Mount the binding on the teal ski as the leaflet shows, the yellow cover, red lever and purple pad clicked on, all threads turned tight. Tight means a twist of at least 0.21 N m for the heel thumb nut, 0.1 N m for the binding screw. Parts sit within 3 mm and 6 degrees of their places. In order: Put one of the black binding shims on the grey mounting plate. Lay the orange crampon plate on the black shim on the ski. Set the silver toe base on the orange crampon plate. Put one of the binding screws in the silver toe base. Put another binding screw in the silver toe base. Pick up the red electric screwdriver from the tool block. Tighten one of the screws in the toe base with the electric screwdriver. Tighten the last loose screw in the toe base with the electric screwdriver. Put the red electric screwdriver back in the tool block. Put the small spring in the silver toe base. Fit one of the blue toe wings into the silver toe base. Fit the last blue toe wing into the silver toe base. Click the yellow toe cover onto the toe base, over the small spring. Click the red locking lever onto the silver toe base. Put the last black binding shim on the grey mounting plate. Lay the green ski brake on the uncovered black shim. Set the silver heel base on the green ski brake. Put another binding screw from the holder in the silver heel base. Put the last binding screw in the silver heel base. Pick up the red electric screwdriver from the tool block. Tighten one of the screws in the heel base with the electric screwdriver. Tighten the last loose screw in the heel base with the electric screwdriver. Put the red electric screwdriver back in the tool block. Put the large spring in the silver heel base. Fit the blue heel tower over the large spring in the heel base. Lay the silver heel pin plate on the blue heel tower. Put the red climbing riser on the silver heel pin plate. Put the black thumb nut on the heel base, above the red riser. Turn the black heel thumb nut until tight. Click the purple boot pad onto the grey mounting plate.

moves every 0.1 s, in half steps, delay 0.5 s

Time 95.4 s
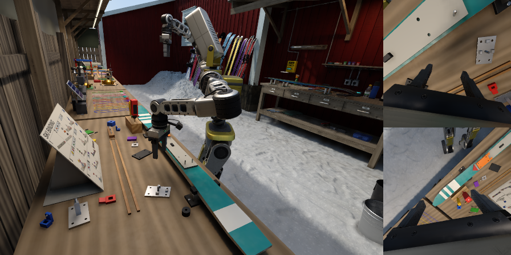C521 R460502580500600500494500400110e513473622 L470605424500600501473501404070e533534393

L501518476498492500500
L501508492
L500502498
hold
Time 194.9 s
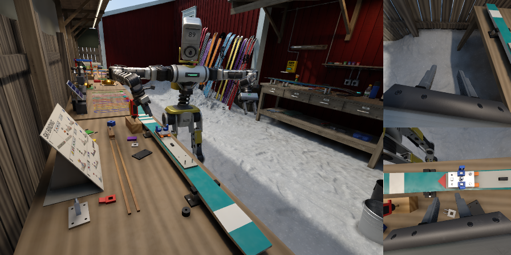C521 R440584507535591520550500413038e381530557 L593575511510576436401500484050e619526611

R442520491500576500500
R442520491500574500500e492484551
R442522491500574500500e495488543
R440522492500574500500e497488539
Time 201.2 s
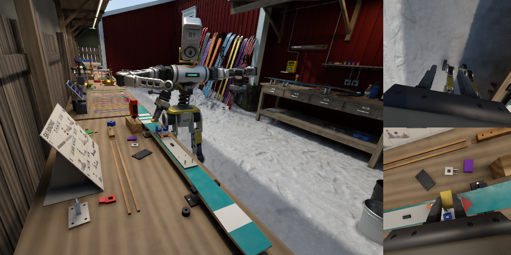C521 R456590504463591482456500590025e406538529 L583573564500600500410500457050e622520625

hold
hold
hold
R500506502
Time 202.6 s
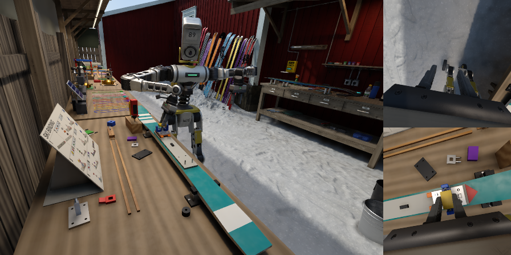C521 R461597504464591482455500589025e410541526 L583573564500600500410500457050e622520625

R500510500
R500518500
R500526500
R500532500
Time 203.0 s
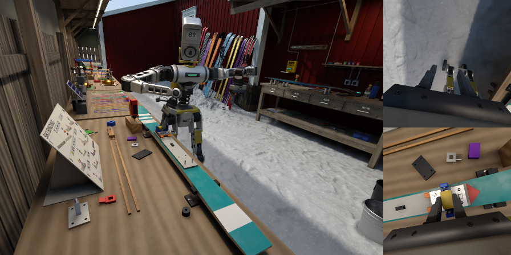C521 R461600504464591481455501589025e411542526 L583573564500600500410500457050e622520625

R500532500
hold
R500524500
R500516500
R500508500
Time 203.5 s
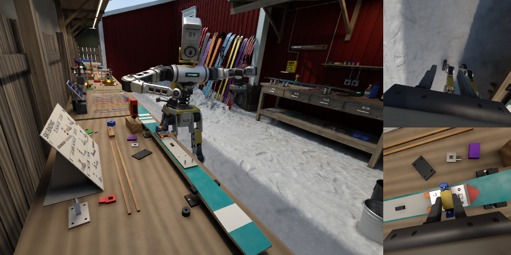C521 R461601504463591481455500589025e411543526 L583573565500600500410500457050e622520625

R500502500
R500498500
R500496500
R500494500
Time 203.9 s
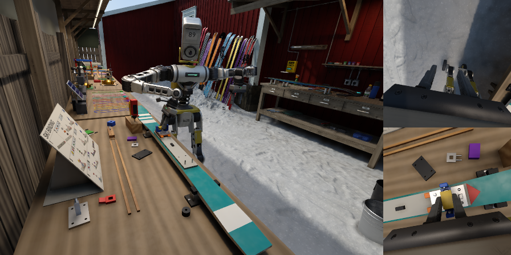C521 R461601504463591481455501589025e411543526 L583573565500600500410500457050e622520625

hold
hold
R500494500502500500510
R500494500502500500508
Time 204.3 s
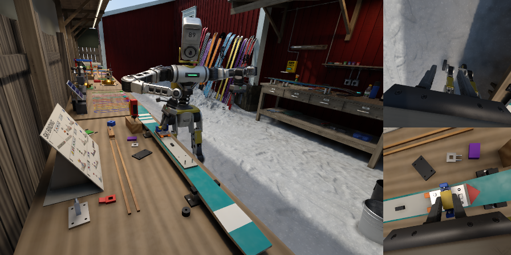C521 R461601504463591481455500589025e411543526 L583573564500600500410500457050e622520625

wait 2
R500498500
R500490500
R498474502
R494456503500502498500
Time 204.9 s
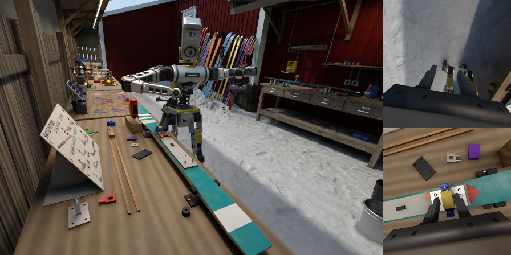C521 R461600504463591482455500589033e411542526 L583573564500600500410500457050e622520625

R467448508501512496500
R421450516505528491500
R387466519504538485503
R373486514504544483500
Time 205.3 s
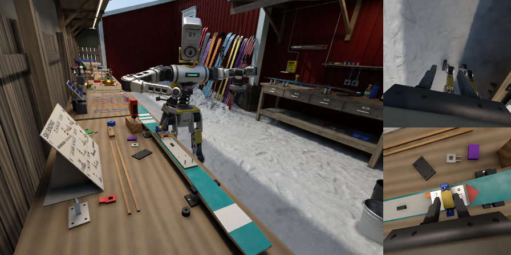C521 R461598504463591482455500589033e411542526 L583573564500600500410500457050e622520625

R370502511504546483500
R373512504504550481500
R375518502502550482500
R375522498498552482500e457476592
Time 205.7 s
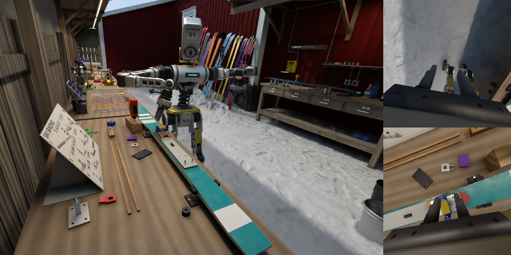C521 R447587507467594490472501596036e396536536 L583573564500600500410500457050e622520625

R376526496495552480500e470488580
R378528492493552481500
R379532487491552481500
R379534485492552483500
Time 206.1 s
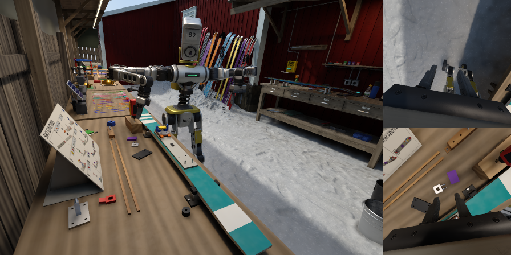C521 R423589509478597501503500600036e383531554 L583573564500600500410500457050e622520625

R379536481490552485500
R380538477488550485500
R381540471486548488500e502514484
R383544465485546490500e506520467
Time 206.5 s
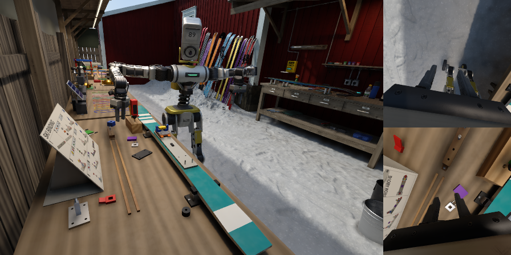C521 R397594508493600503540500592036e376527571 L583573564500600500410500457050e622520625

R394546459487542490500e513522444
R412544457489536493500e525522426
R432538456491528495500
R457528461494518499500
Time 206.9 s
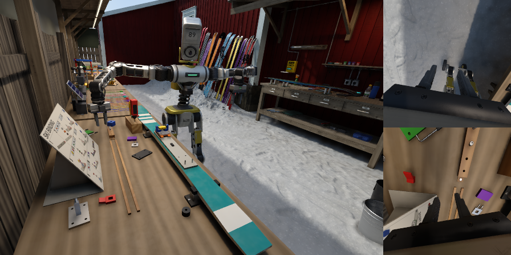C521 R370602504505600496571499570036e375526575 L583573564500600500410500457050e622520625

R478518469494510501500
R492510483496506501500
hold
hold
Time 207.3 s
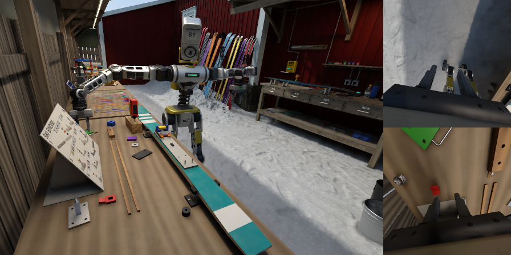C521 R347613495509598484590499544036e380532560 L583573564500600500410500457050e622520625

R502500500
hold
R502504498
R499514496500502500500
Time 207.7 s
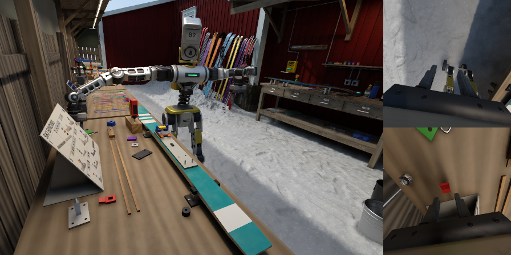C521 R344615491508598481592500539036e383535553 L583573564500600500410500457050e622520625

R499528494500504500500
R499542496
R500550498
R500544500
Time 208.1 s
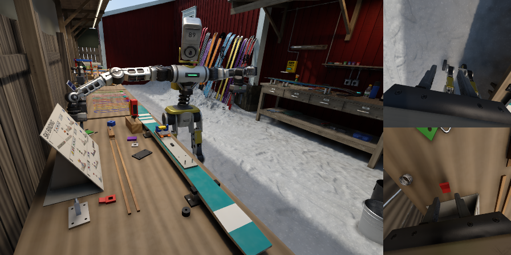C521 R344615491508598480592500539036e384535553 L583573564500600500410500457050e622520625

R500532500
R500516500
hold
hold
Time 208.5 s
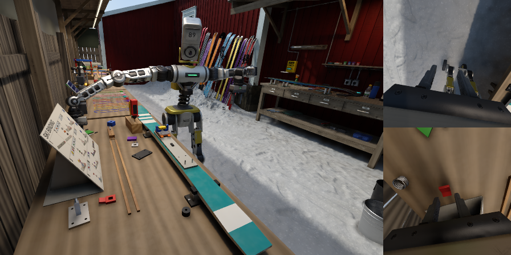C521 R344623490508598480593500537036e388541547 L583573564500600500410500457050e622520625

R500500500502500500464
hold
R500500500500500500500
hold
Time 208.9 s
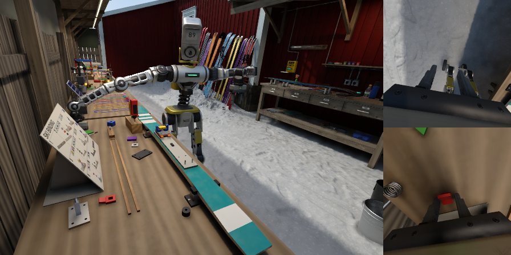C521 R344627490508598480593500537036e391547545 L583573564500600500410500457050e622520625

hold
hold
R500494500
R500486500
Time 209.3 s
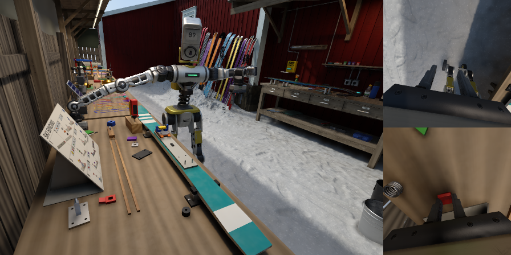C521 R344627490508598481593500537024e391549545 L583573564500600500410500457050e622520625

R500474502500496500500
R503464508502488502500
R507456523506464503500
R515452536509442505500
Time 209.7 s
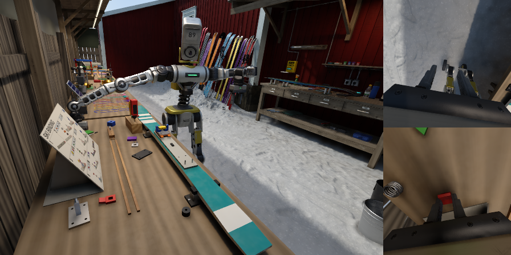C521 R344627490508598481593500537024e391548545 L583573564500600500410500457050e622520625

R523454539511430507500
R527456537509426509500
R528458533507424509500
R532462530505424509500
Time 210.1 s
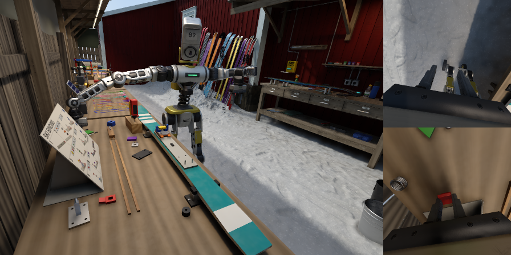C521 R345620492509598484587500549024e386538549 L583573564500600500410500457050e622520625

R536466526505426509500
R539470523503426510500
R541472519501426510500
R542476517499426508500e490492536
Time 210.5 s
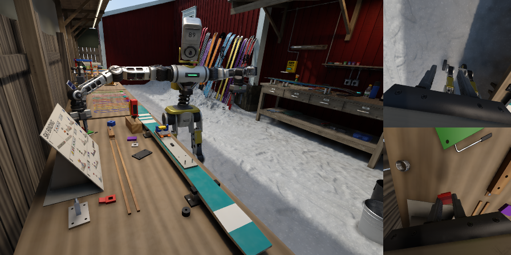C521 R350610500509599495550500586024e379532562 L583573564500600500410500457050e622520625

R542478515499426506500e492498533
R544480512499426506500e494500531
R546480510499426504500
R545482508497426504500
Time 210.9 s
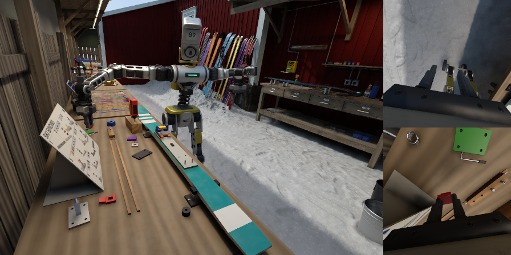C521 R359603505502600500497500600024e376529572 L583573564500600500410500457050e622520625

R545484508496426502500
R547486508496426502500
R547488506496426502500e498502516
R547488506498424500500
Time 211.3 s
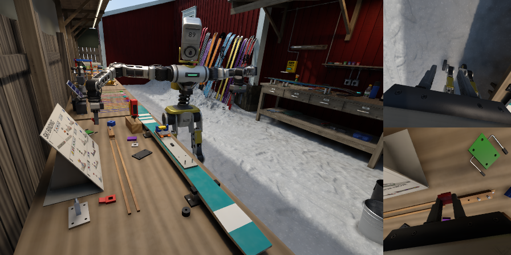C521 R367599507497600499451500587024e375528577 L583573564500600500410500457050e622520625

R547488506498424500500
R547488506498426500500
R549490506498426498500e500502502
R549492504500424498500e500504498
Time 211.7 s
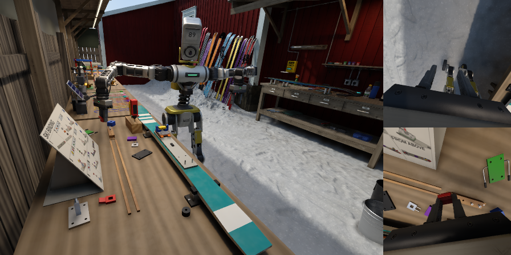C521 R377596509496600494412500548024e374527582 L583573564500600500410500457050e622520625

R549492504500424500500e499506496
R549492504500424500500e501504490
R549494506502426500500e500504488
R549494506502426500500
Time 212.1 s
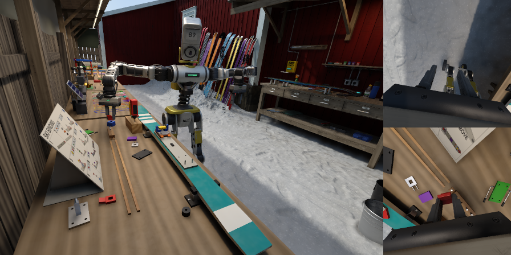C521 R388593510501600491401500487024e374527585 L583573564500600500410500457050e622520625

R549496504502424500500
R549496504502424502500
R547496504500426502500
R547496504500426502500
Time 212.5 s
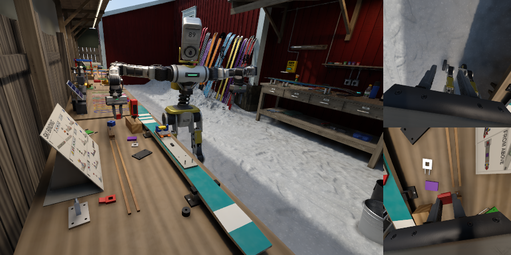C521 R399591511505600494423500436024e374528583 L583573564500600500410500457050e622520625

R547498504501424504500e504508471
R549500504501424506500e508510465
R549500502499426506500e508508465
R549500502499426504500
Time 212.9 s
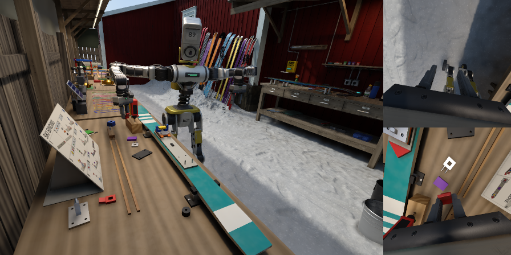C521 R409590512506600498468500405024e375527578 L583573564500600500410500457050e622520625

R549500502497426504500
R551502502497426506500
R552504499495426507500
R552506499495426505500
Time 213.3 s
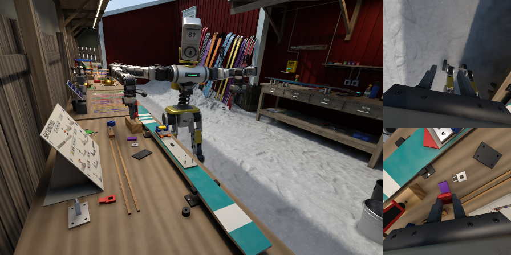C521 R420590512503600501524500403024e376529571 L583573564500600500410500457050e622520625

R552506499493426505500
R554508499490426503500
R558510499490426501500
R558512499490426501500
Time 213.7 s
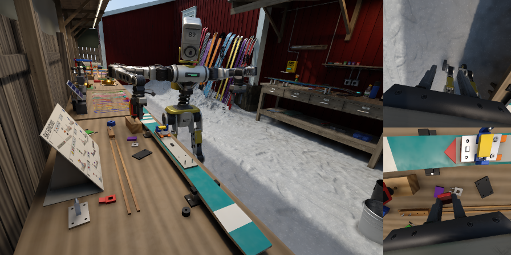C521 R429590513499600499566500425024e378529565 L583573564500600500410500457050e622520625

R558516499488426500500
R558518499488430500500
R551520502490440497500
R542518501492450497500
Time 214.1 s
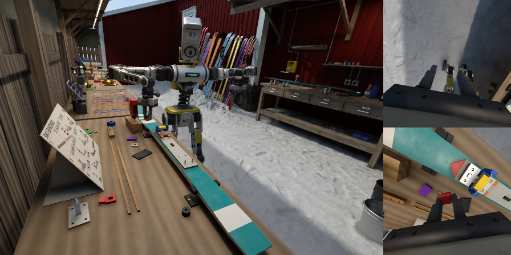C521 R440592512498600492596500471024e381530557 L583573564500600500410500457050e622520625

R529514502494466497500
R516510502496480499500
R508506501498490498500
R502502500
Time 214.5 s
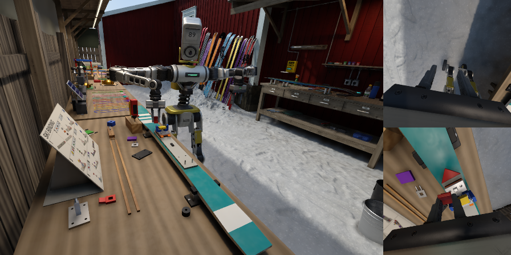C521 R453596512504599484597500524024e385532550 L583573564500600500410500457050e622520625

hold
hold
R498506500498502500500
R496512501
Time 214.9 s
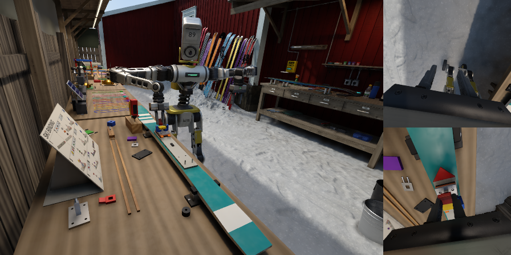C521 R458598512510598481589500545024e386533548 L583573564500600500410500457050e622520625

R498516500
R498518500
R500520500
R500520500
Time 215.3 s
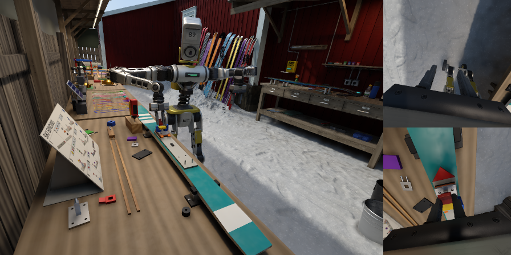C521 R458599512510598481589500545024e386534548 L583573564500600500410500457050e622520625

R500514500
hold
R500502500500500500500
hold
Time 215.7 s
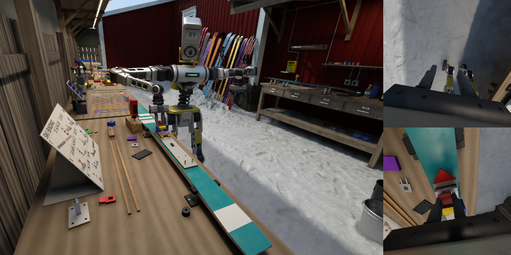C521 R458602512510598481589500545024e386534548 L583573564500600500410500457050e622520625

R500504500
R500510500
R500516500
R500524502
R498530502
R498532502
R498530502
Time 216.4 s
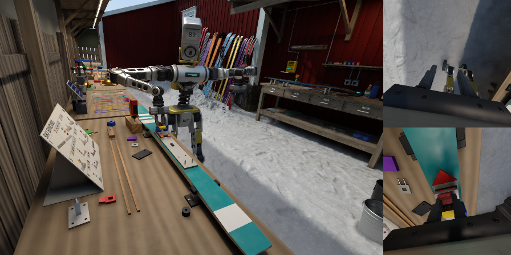C521 R458604512510598480589500545024e387535548 L583573564500600500410500457050e622520625

R498524502
R498516502
R498508502
R498502502
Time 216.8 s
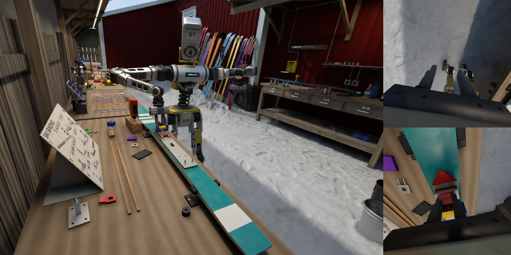C521 R458605512510597479589500545024e387535548 L583573565500600500410500457050e622520625

R500498502
R500494502
hold
hold
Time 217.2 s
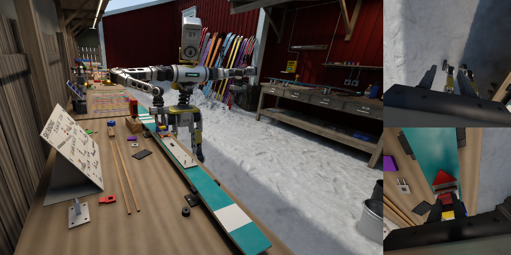C521 R458605512510597479589500545024e387535548 L583573565500600500410500457050e622520625

R498494502502500500510
R498494502502500500508
hold
hold
R502500498
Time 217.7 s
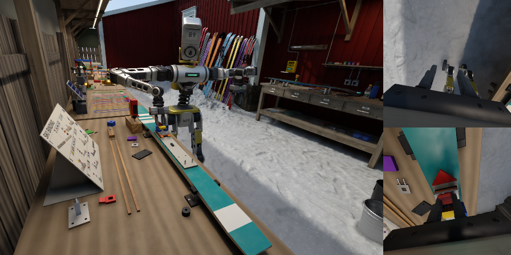C521 R458605512510597479589500545024e387535548 L583573564500600500410500457050e622520625

R502494500
R500484500
R498468500
R498454500500504500500
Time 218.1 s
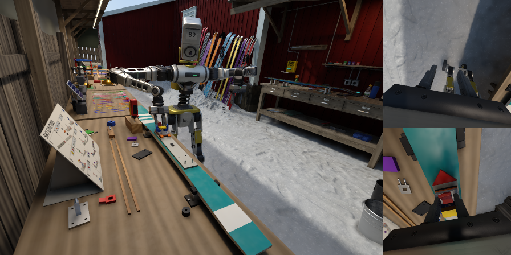C521 R458604512510597480589500545032e386534548 L583573564500600500410500457050e622520625

R500452498502530502500
R500460498504558501500
R499466496504570501500e519496471
R501470496504574501539e522496469
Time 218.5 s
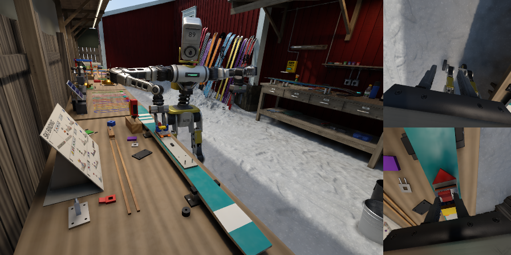C521 R458601512510597480589500545032e386534548 L583573564500600500410500457050e622520625

R505472493504576501500e524496465
R509476491504576499500
R513482488504568499500
R514490486504560498500
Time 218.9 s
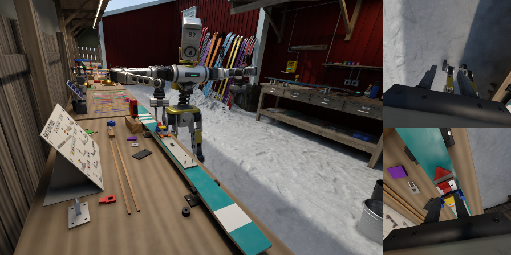C521 R458591512503598480599500512032e388533546 L583573564500600500410500457050e622520625

R513496488502544498500
R509500493500526500500
R506500497500512500500
hold
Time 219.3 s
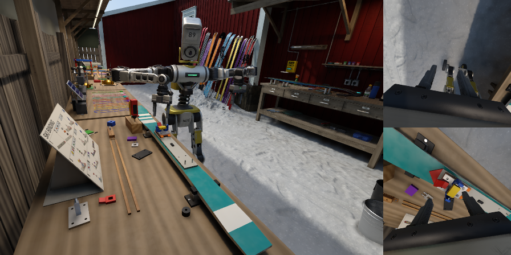C521 R460586510493599484591500460071e394532538 L583573564500600500410500457050e622520625

hold
hold
B500500498
B500500492
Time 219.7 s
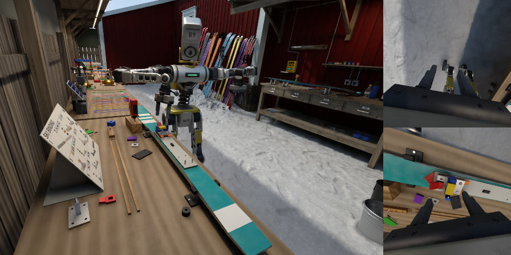C521 R462585508490599487580500440071e397533535 L583573564500600500410500457050e622520625

B500500489
B501500493
B507500498
B519500500
B533500500
